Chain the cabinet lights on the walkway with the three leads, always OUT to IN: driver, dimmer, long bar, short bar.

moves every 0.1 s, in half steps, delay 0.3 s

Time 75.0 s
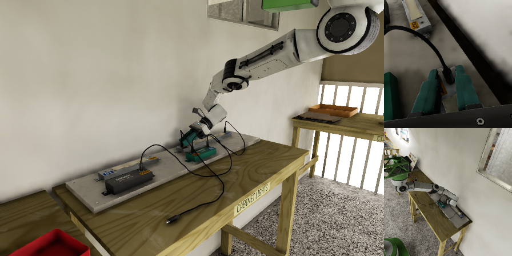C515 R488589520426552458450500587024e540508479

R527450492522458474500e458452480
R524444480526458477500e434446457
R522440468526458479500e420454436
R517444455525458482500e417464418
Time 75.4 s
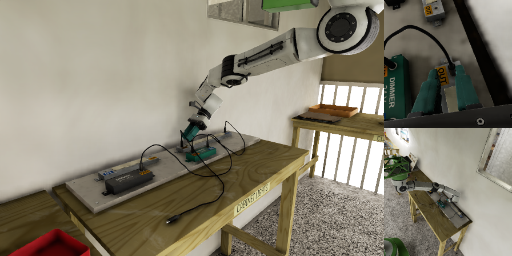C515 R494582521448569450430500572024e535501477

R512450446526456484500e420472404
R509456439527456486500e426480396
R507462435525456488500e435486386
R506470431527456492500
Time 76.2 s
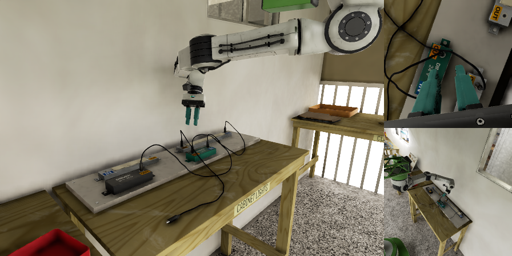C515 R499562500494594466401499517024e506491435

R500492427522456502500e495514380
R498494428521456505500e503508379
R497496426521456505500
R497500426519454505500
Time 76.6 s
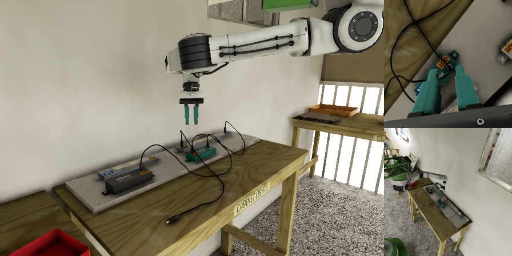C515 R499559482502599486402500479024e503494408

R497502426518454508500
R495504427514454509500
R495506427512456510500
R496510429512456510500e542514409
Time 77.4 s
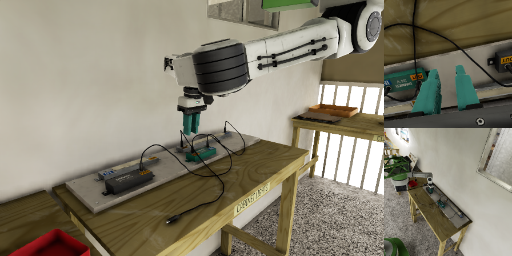C515 R498560453491599509434500425024e517502364

R494518429504452511500
R494520429502454512500e550516451
R494522429502454510500e548516458
R492524430501452508500e546518463
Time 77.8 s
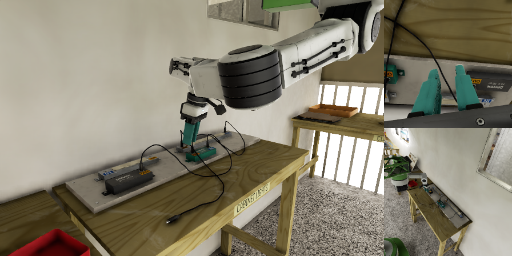C515 R497563437479597509464500407024e528507350

R491528433501452508500
R492530435499452509500
R492532435498452507500
R491534437498452505500
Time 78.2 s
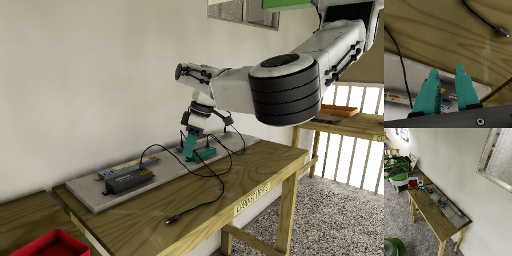C515 R495568422470595501498500400024e539511342

R490538440498450505500
R490540446498450505500e522530502
R488540453497452503500e516530507
R490536463498454501500e508532514
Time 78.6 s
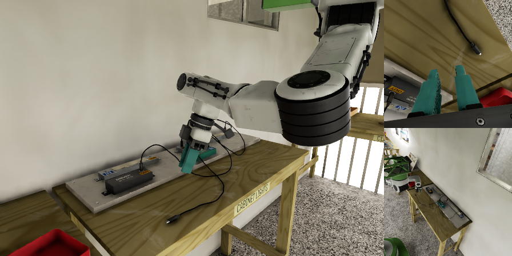C515 R493576409467594489534500406024e547518339

R493534475498456501500e503532518
R494526485499466503500
R495516493500478500500
R497508497500490500500
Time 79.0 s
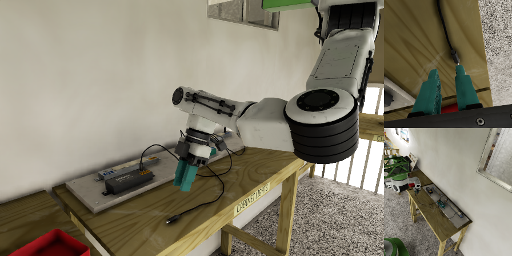C515 R491584399472593476565500424024e549524342

hold
R502500499
R502498499500500500500
R500500500
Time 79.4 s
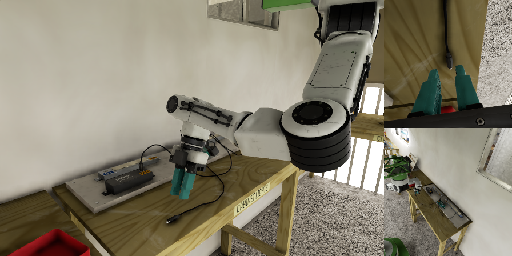C515 R490587398475593472575500434024e549527344

R497510497500502500500
R495522491
R492534484500504500500
R488544481500504500500
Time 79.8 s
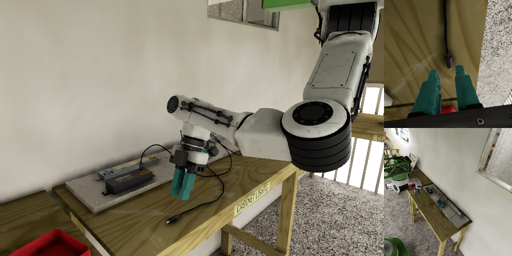C515 R490588398475593472575500433024e549527344

R489544483500504500500
R489538487
R493528492500502500500e501502502
R496518495
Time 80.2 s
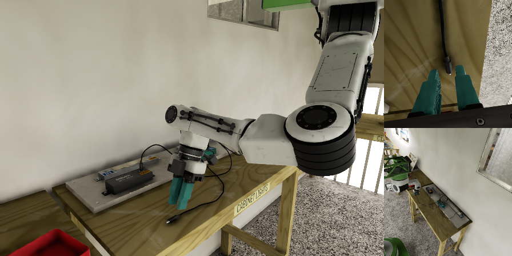C515 R488596394474593473573500432024e552529344

R499508498
hold
hold
R500498500500500500476
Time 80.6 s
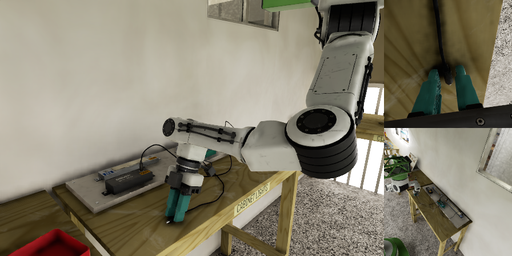C515 R487601393474593473572500431024e552530344

hold
hold
hold
hold
hold
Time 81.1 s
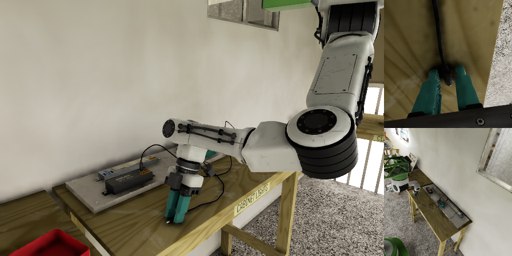C515 R487601393474593473572500431018e552530344

hold
hold
R500490500504498500500
R500478500511494500500
R500462496518488497500
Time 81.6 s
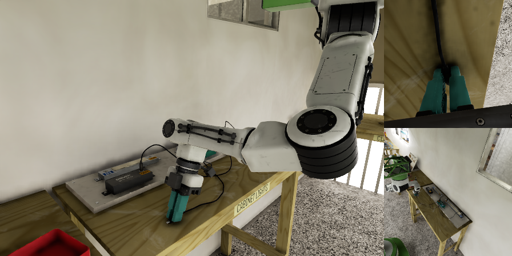C515 R487601393474593473572500431012e552530344

R502448495526484496500
R502432493531480497500
R500420494533478498500e529490476
R493414503533478498500e515488484
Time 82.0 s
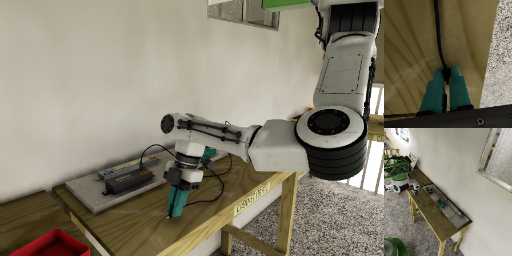C515 R487594392477596483577508437012e557529341

R484414515533480496500e502494495
R474424532533480496500e486500508
R466436545533480498500e474506516
R459448554533478498500e469510525
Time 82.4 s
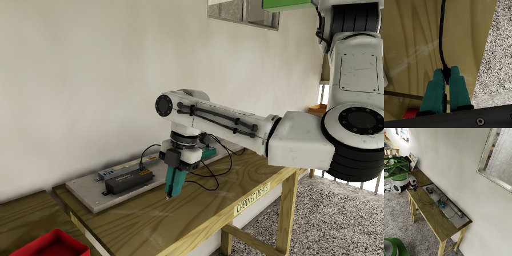C515 R486576393480598504586520454012e560528338

R455458560533478498500e465514531
R452470565533480498500e467518536
R451480568533480498500e470524539
R450486566533480498500e475526542
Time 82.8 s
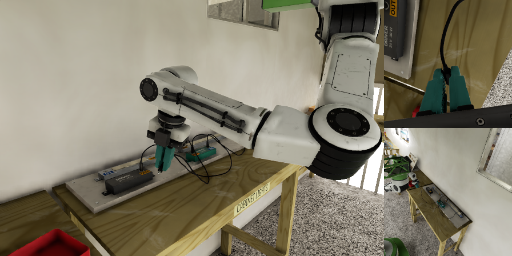C515 R477564404480595524593527474012e554529342

R452492565533478498500e478528543
R452498565533478498500e482530543
R452504565533478498500e486532546
R452510565533480498500e490532547
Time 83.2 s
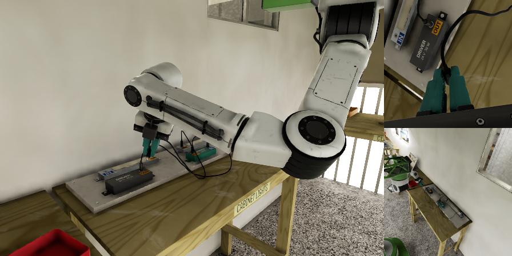C515 R466561418477587544596528495011e548534351

R454512565533480498500e493534548
R455518562533478498500e498536550
R455522562533478498500e500536551
R457526561533478498500e503534552
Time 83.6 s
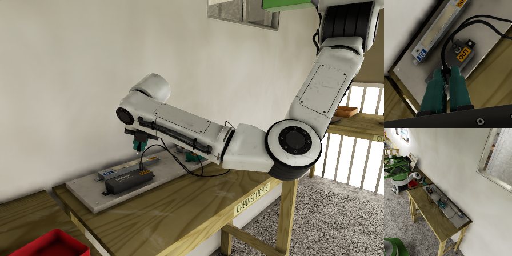C515 R456563432471575560596525516011e544541361

R458530559533478498500e506534554
R461532556532478499500e508534555
R464534550532478500500e511534556
R469534542532478499500e516532552
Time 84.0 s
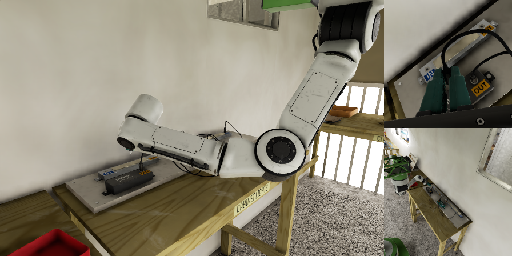C515 R446568445462559571592515536011e544548372

R476530533530480499500e517530545
R483522524523486500500
R489516515515490499500
R494508507506494500500
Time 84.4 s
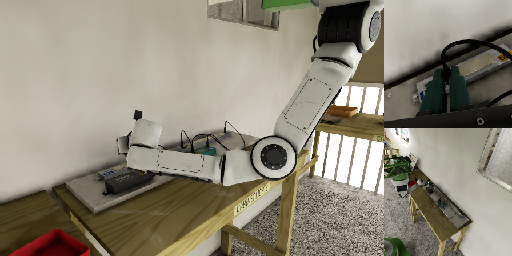C515 R439576454450541577585503553011e546554383

R499502503
hold
hold
R486502497
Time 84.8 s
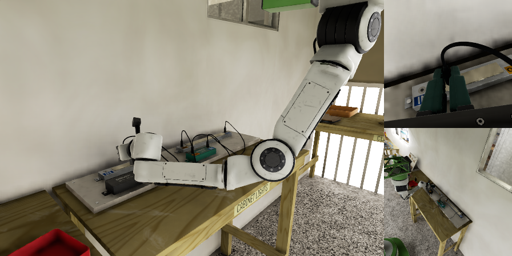C515 R438577456448537577583500556011e548556386

R469504493
R451506489
R439510487
R439520487
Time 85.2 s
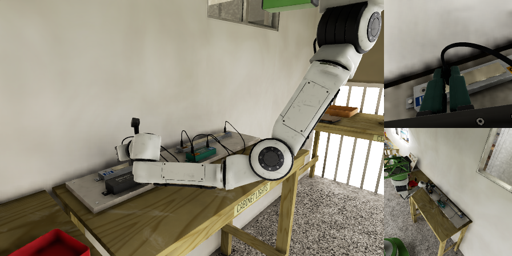C515 R434578455448537577583500556011e545554387

R449528490
R469528493
R488526496
R497524499
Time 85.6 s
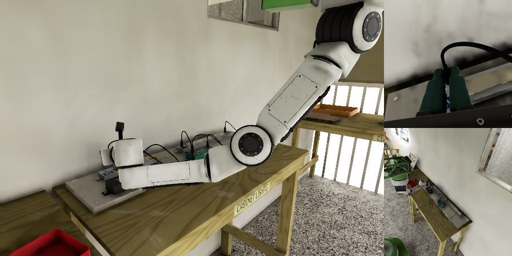C515 R423582452448537577583500556011e533547392

R501520502
R503516501497500499500
R503514501
R503518501497502499500
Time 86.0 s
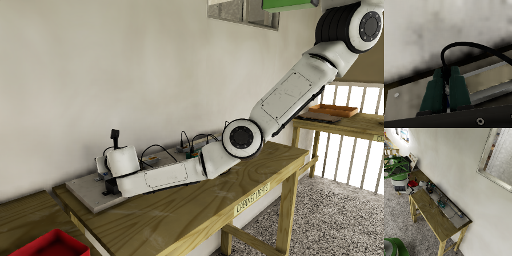C515 R421587452448537577583500556011e531546396

R505524502497502497500
R506526504496500495500
R508532503494500496500
R508538505
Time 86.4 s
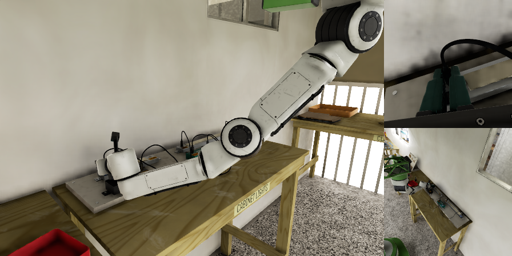C515 R421588452448538577583500556011e531545397

R508542505494500496500
hold
R510538505
hold
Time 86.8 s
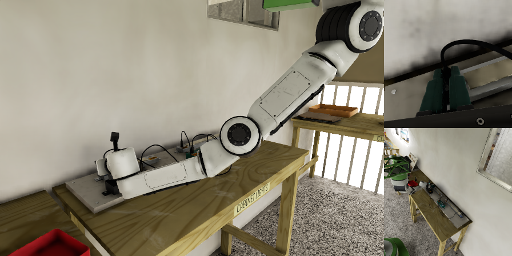C515 R421589452449541575583500556011e530544397

hold
R508526503503500503500
R507516502508498503500
R504506499511498506500
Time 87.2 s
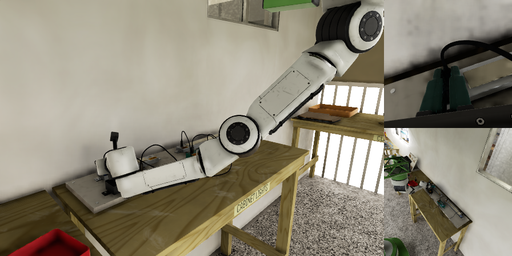C515 R421590452450542575583500555012e529544396

R501498497514498508500
R501496497514498509500
hold
R502496499
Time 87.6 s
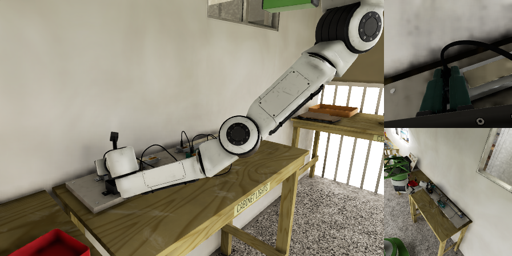C515 R421590452450542575583500556011e530544396

hold
R502496499514498508513
hold
R501498497
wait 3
R506502500
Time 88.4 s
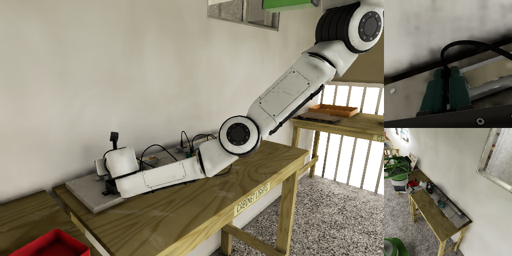C515 R421589452449541576583500556018e530544396

R510500492503500501500
R516492481497500497500
R524474467488500492500e522506440
R529458459480500486531e517492421
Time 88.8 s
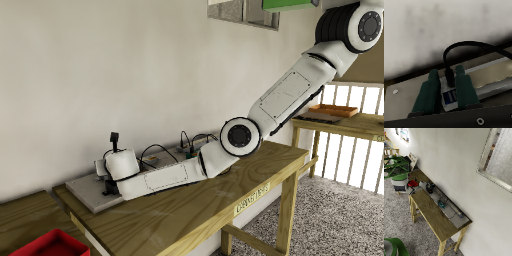C515 R421589451448539576583500556024e531546396

R531442454475500484500e508476415
R530428456474500482500e495460420
R523426465473500480500
R517434476473502480500
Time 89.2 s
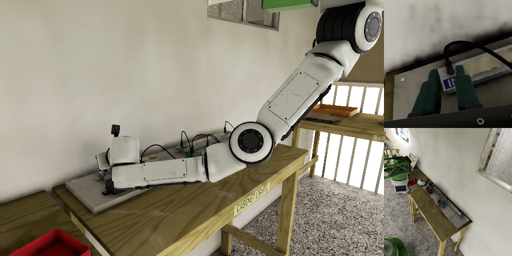C515 R427581443452553570582500557027e535544381

R509450486479502484500
R507466491488500490500
R503482497494500496500
hold
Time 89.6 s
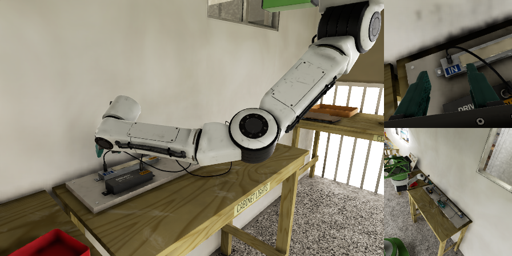C515 R431567438460570559583500556055e530533371

hold
hold
hold
hold
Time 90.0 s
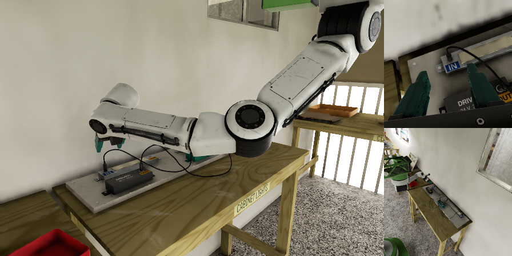C515 R431565437461573557583500556055e529531370

hold
hold
hold
hold
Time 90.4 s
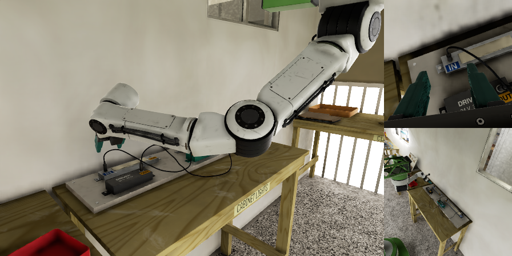C515 R431565437461572557583500556055e529531370

hold
hold
hold
hold
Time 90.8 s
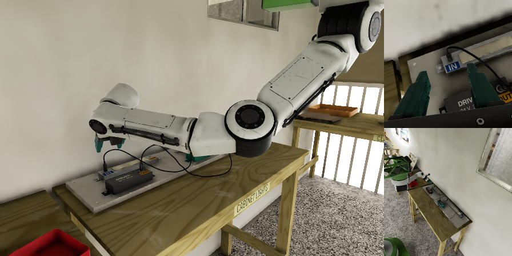C515 R431565437461572557583500556055e529531370

done
